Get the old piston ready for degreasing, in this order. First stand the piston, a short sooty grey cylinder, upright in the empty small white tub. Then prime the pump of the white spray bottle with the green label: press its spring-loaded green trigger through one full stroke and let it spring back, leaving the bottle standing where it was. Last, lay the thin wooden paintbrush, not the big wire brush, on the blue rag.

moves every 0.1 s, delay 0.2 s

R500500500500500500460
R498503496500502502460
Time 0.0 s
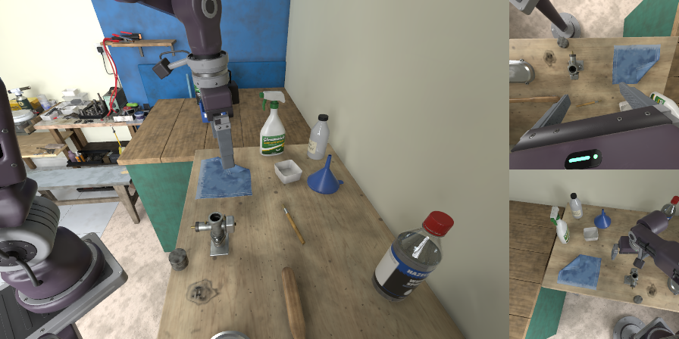C538 R481569355504600507471494595110e430489314

R495508491501505504460
R491514484502510506500
R488519479502513509460
R487521475502515510475
R486522474503516511500
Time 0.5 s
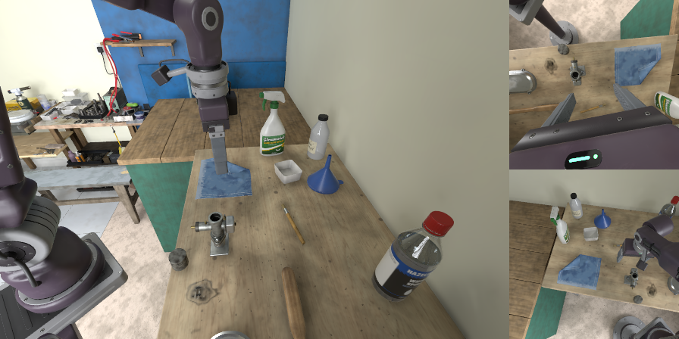C538 R478573351499600509480491598075e429489312

R485523473503516511500
R485524473503516512500
R485523474502516512500
R485522474502516512500
R486522475502516512500
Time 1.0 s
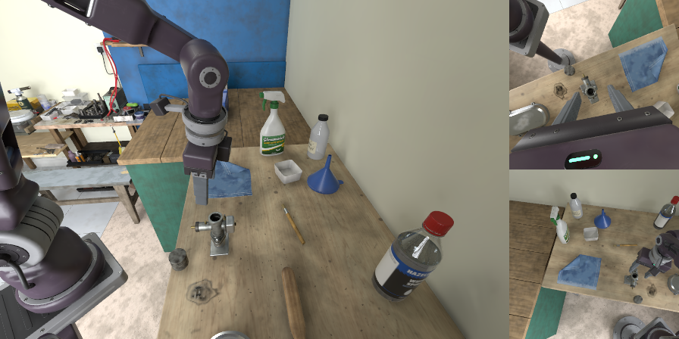C538 R471585337483597518511484598060e431489309

R487522477502516512500
R488521480502516512500
R489520481502516511500
R489520483502515511500
R489520485502515512500
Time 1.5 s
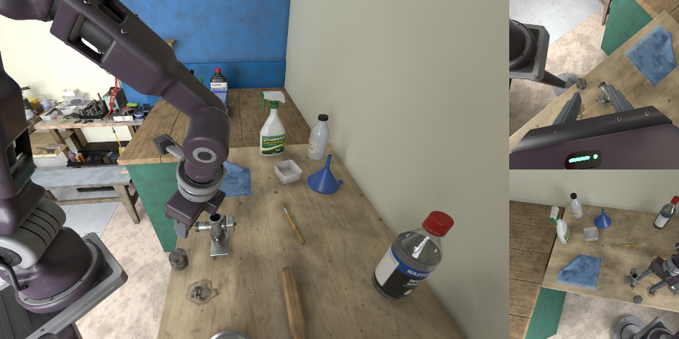C538 R464597326469591529542485590060e440492305

R490518488502515512500
R492517490501515512500
R493516492501514511500
R494514494501512509500
R495511495501510507500e516512495
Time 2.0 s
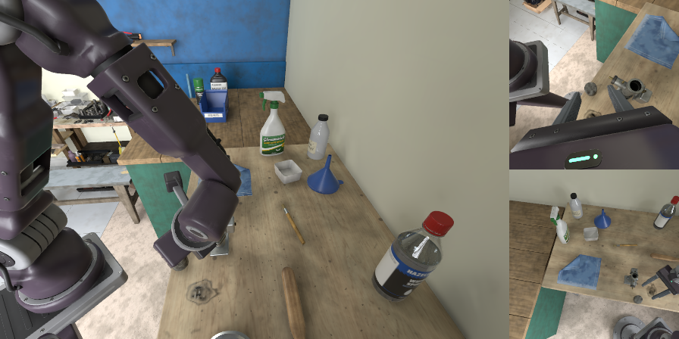C538 R459606319461582542567493574060e453498299

R497508496501507506500e513509500
R498505498500505504500e509506501
Re504503500
R499501499
R500501499500500500500
